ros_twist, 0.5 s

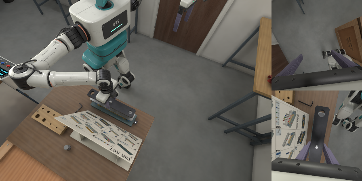R 382 -317 158, 0 0 -100, -23 97 0, 54. L 407 330 346, 0 0 -100, 0 -100 0, 128. Base. Camera 686 -488 910, -28 38 -88, 76 64 4

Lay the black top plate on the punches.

right_twist: {linear: {x: 0.000, y: 0.001, z: -0.019}, angular: {x: 0.00, y: 0.00, z: 0.00}}
right_gripper: {position: 0.044}
left_twist: {linear: {x: 0.000, y: 0.000, z: 0.000}, angular: {x: 0.00, y: 0.00, z: 0.00}}
left_gripper: {position: 0.128}
cmd_vel: {linear: {x: 0.000, y: 0.000}, angular: {z: 0.000}}
